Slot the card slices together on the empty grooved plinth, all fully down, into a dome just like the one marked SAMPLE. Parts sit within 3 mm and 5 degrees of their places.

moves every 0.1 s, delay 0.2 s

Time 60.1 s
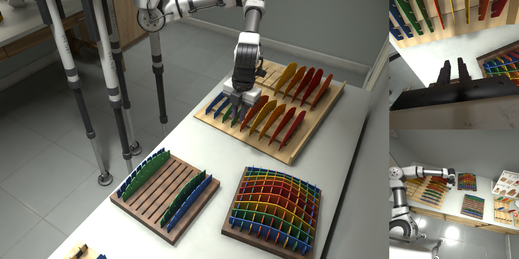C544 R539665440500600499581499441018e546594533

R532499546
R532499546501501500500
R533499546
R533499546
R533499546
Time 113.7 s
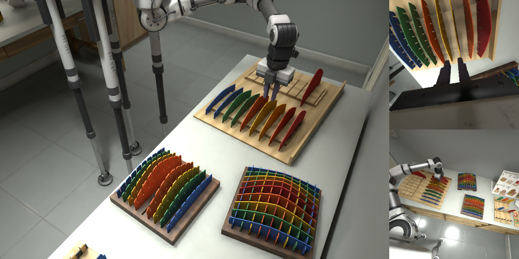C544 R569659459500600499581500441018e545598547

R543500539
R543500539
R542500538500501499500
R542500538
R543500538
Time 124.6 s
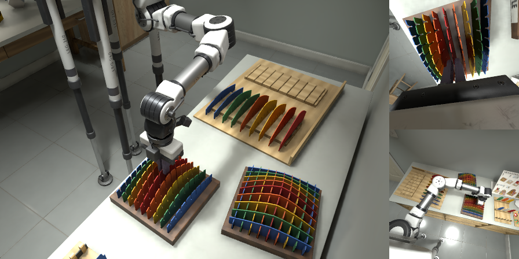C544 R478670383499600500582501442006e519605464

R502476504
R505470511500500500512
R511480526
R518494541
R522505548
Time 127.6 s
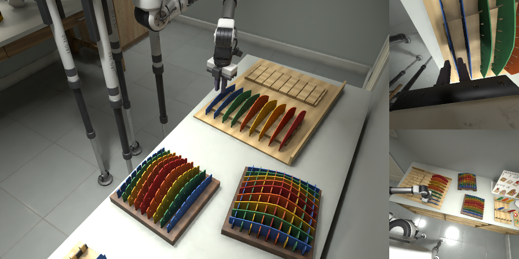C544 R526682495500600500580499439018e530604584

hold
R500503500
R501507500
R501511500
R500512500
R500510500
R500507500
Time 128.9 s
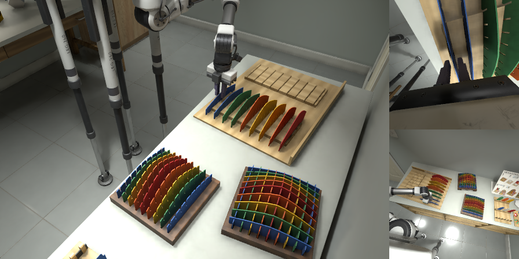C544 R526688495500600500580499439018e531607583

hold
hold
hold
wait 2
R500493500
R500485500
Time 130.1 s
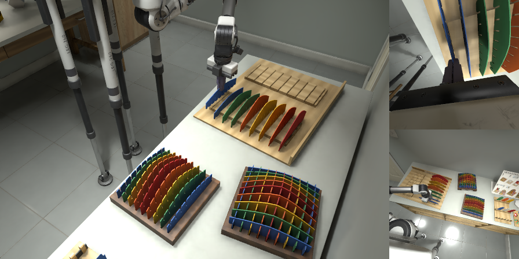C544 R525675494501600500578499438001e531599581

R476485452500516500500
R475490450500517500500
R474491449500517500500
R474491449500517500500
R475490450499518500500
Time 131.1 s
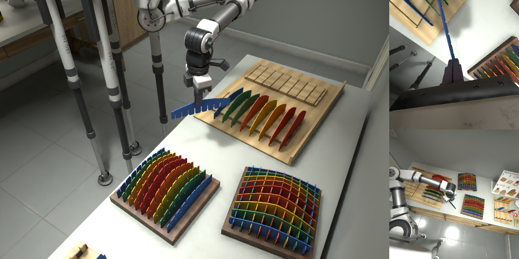C544 R500660443501600500530500405001e544593518

R475490450500517500500
R474490449500517500500
R474491450499517500500
R474491450499517501500
R475490450499517500500
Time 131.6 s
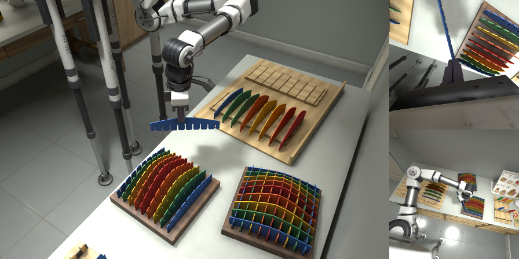C544 R486654416500600500499500400001e535594489

R475490449499518500500
R475490449500518500500
R475491449500517500500
R475492450499517500500
R476497451499516500500
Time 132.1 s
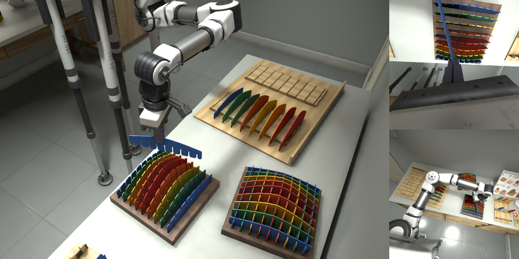C544 R473649389499600500467500406001e516596465

R478504454499515499500
R483515465499512499500
R490523479499507500500
R497522490499503500500
R500515496
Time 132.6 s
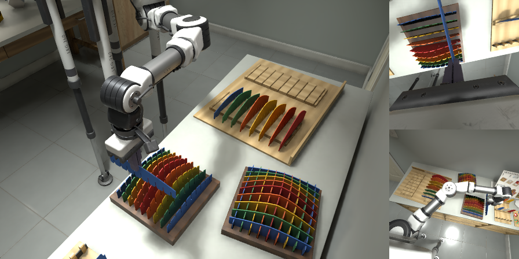C544 R461652367499600500444500417001e496602450

R501507499
R501502500499500500500
hold
hold
hold
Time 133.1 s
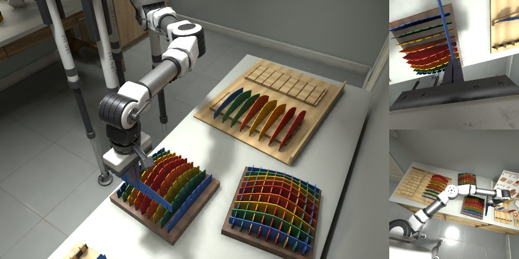C544 R461657365499600499442499418001e496604449

R500506500
R501514500
R501522501
R501525501
R501521500
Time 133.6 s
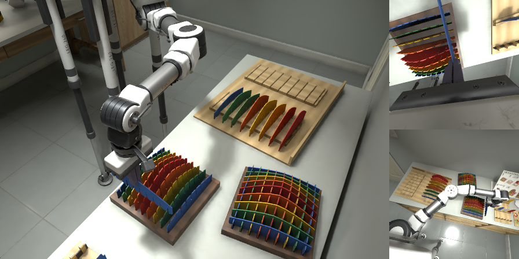C544 R461662365499600499442499418001e497606449

R500515500
R500513500
R500514500
R500516500
R500517500
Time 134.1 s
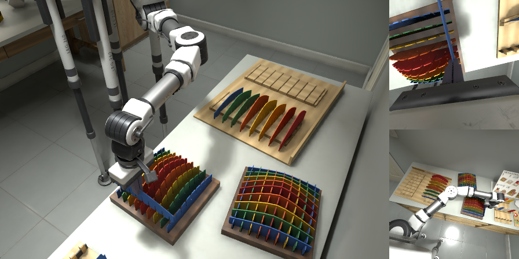C544 R462672365499600499442499418001e497611449

R500514500
R500510500
R500508500
R500508500
hold
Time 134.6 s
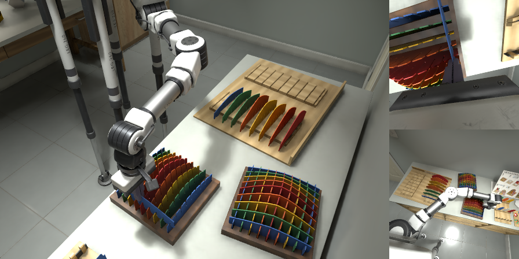C544 R462678365499600499442499418001e497614449

hold
hold
hold
R500500500
hold
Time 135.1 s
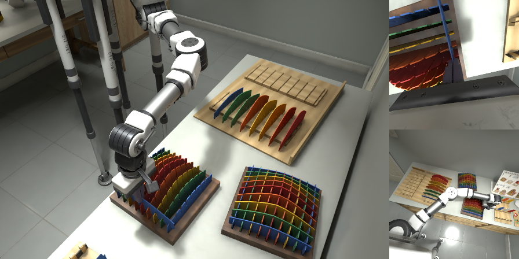C544 R462680365499600499442499418001e497615449

R500502500
R500504500
R500506500
R500507500
R500505500500500500510
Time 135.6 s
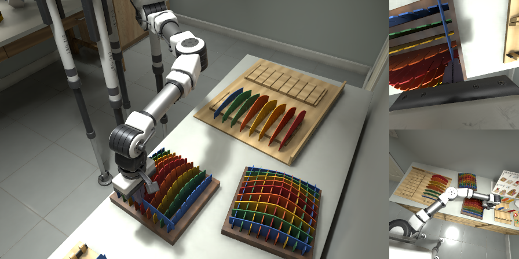C544 R462681365499600499442499418001e497616449

R500503500500500500508
hold
hold
hold
hold
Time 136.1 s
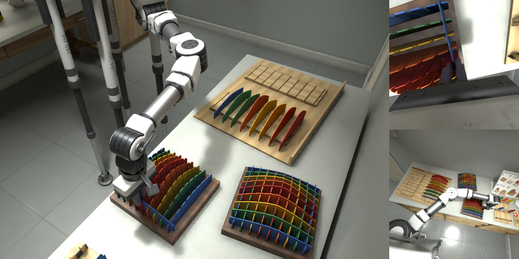C544 R462683365499600499443499418011e497616449

hold
hold
R500493500
R500485500
R501473500
R502463502500499500511
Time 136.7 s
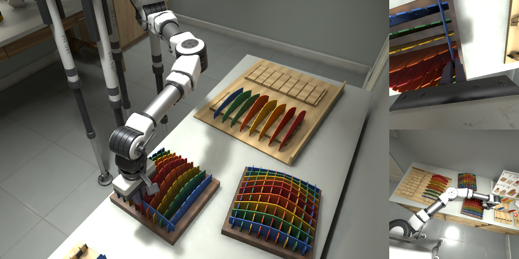C544 R462680365499600499442499418008e498615449

R507457512500496500500
R513460523500492500500
R521474535500487500500
R526491543501484500500
R529501547501483501500
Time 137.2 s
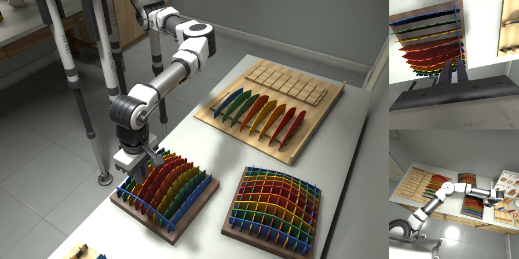C544 R467661374500600498452498412019e508604456

R529505548501483501500
R529506549501483500500
R528507549501482500500
R528507549500482500500
R529507549500483500500
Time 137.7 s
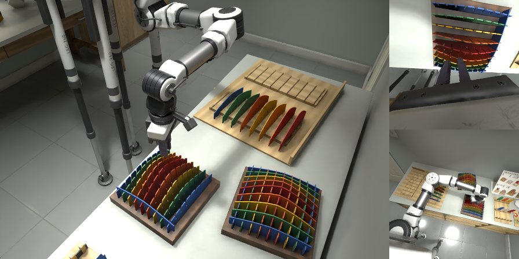C544 R482663400500600499481499402019e529601477

R529506549501483501500
R528506548501482501500
R528506548501482500500
R529506548501483500500
R529506549500483500500
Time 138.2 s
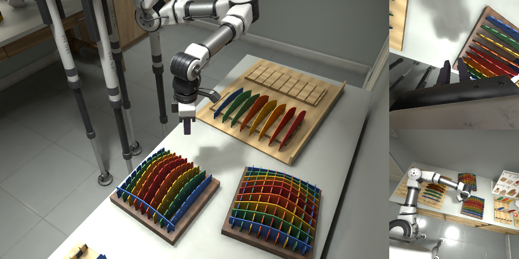C544 R497666425500600499513499401019e542599503

R528506549500483500500
R528506548501483500500
R528506547501483501500
R528506547501483500500
R528506548500483500500
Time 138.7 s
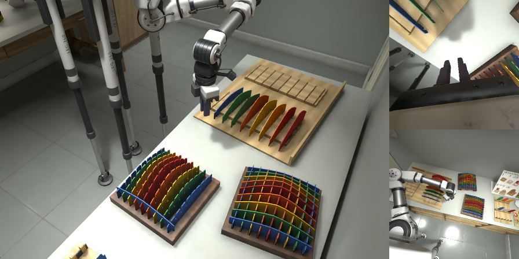C544 R512669451500600499543499410019e546598534

R528505548500483500500
R528506548501483500500
R528507546501483500500e483504553
R526508544501484500500
R521510537500487500500
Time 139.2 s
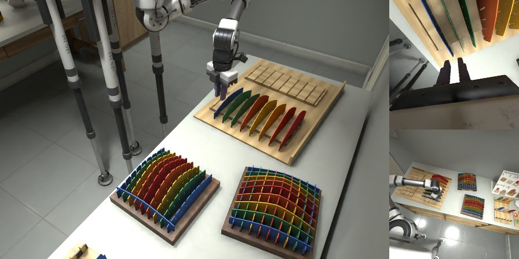C544 R526672476500600499569499428019e540598565

R516513528500491500500
R510513516501495500500
R505510507501497500500
R501506502
hold
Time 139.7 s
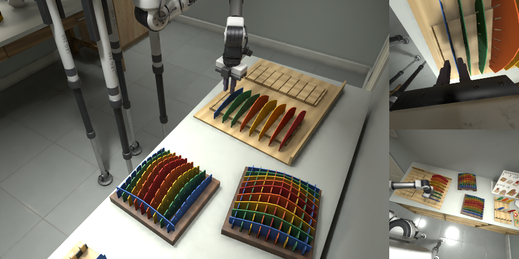C544 R534678489500600500579500439019e534601578

hold
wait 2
R500504500
R500510500
R500516500
R500518500
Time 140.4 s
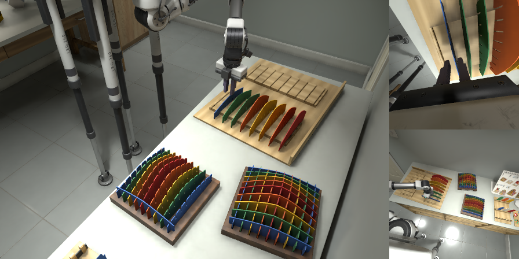C544 R534680489500600500580500440019e534602577

R500515499
R500510500
R500505500
hold
hold
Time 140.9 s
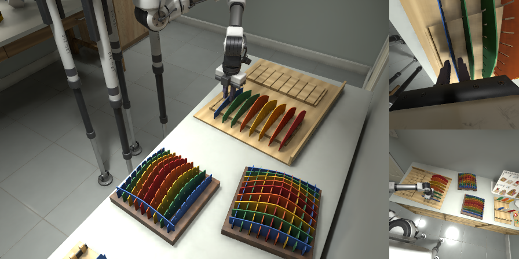C544 R534687489500600500580500440019e535605577

R500500500500500500482
hold
hold
hold
hold
hold
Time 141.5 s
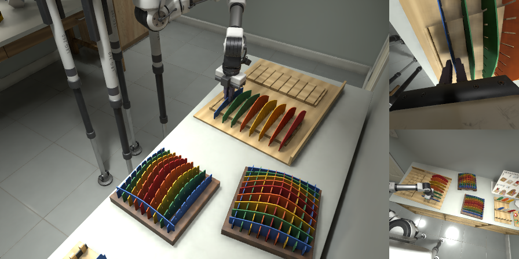C544 R534687489500600500580500440001e535605576

hold
hold
R500493500
R500485500
R500474499500501500500
R499465496500502500500
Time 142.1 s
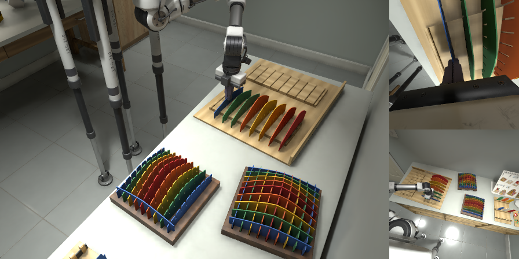C544 R534684489500600500580500440001e535604577

R494459487500507500500
R488459477500512500500
R483470468500516500500
R481482464500519500500
R480490462500520500500
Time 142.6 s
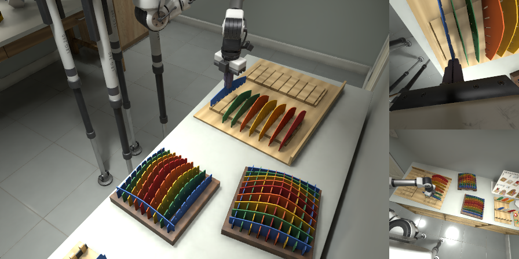C544 R529665480501600499569499428001e536594570

R480493462500520500500
R480494462500520500500
R480495462500520500500
R480494462499519500500
R479494462499519500500
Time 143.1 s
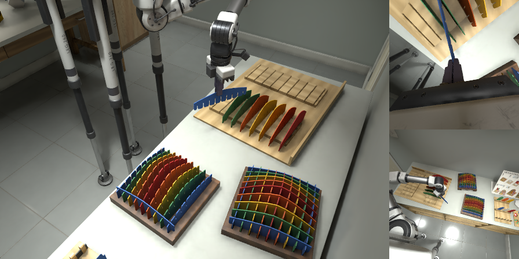C544 R519661460501600500538500407001e544593546

R479494463500520500500
R480494463500520500500
R480494462500519500500
R480494462500519500500
R480494462499520500500
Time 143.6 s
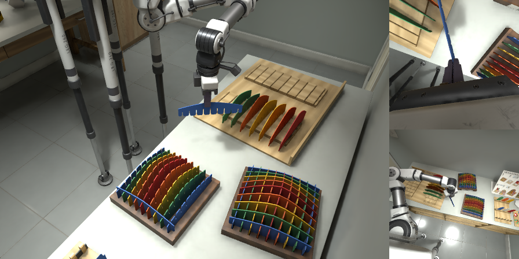C544 R508658440500600500503499400001e545594522

R480494463499520500500
R480494463500520500500
R480494462500520500500
R480495462500519500500
R481497465499518500500
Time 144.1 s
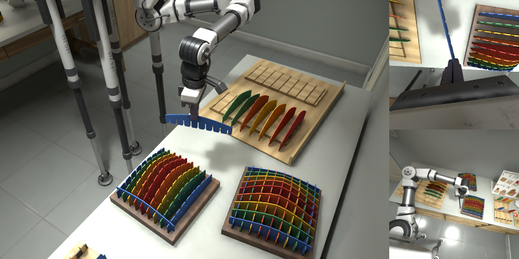C544 R497654420500600499466499406001e540595500

R484501470499516500500
R487505476500513500500
R492508485500508500500
R496508492499504500500
R499505497
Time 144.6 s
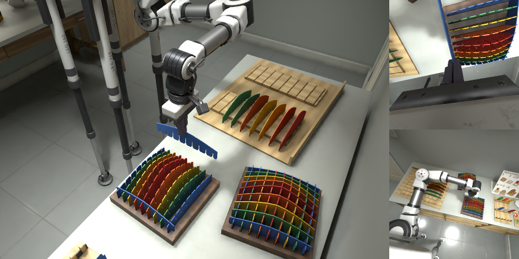C544 R490656405500600500443500418001e534598485

hold
hold
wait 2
R500507500
R500515501
R499522501
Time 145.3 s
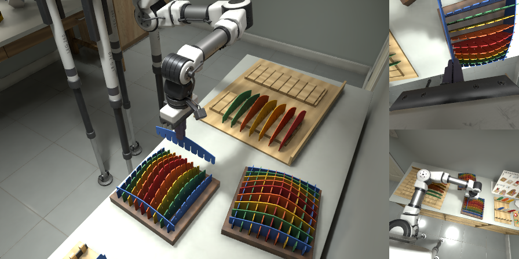C544 R489657404500600499442499418001e534599484

R499524501
R499521500
R500515500
R500513500
R500514500
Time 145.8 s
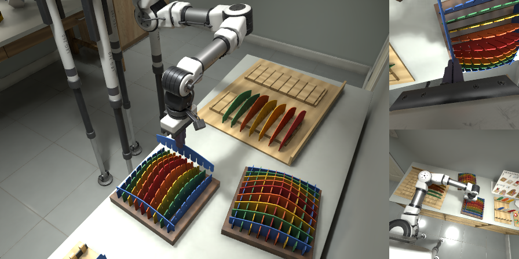C544 R489668405500600499442499418001e535604484

R500516500
R500517500
R500514500
R500511500
R500509500
